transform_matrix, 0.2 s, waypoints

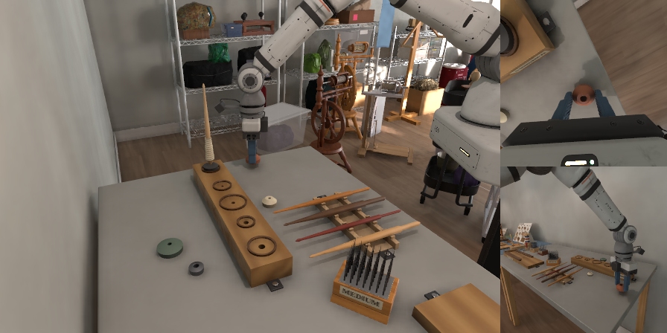R 701 4 835, 0 0 -100, 1 -100 0, 43. Camera 651 905 1258, 6 -89 -45, -100 -5 -3
matrix: 1.000 0.005 0.001 0.701 0.005 -1.000 0.002 0.004 0.001 -0.002 -1.000 0.835; gripper: 0.043

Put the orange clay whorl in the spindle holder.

matrix: 0.998 0.058 0.001 0.697 0.058 -0.998 0.002 0.038 0.001 -0.002 -1.000 0.859; gripper: 0.033
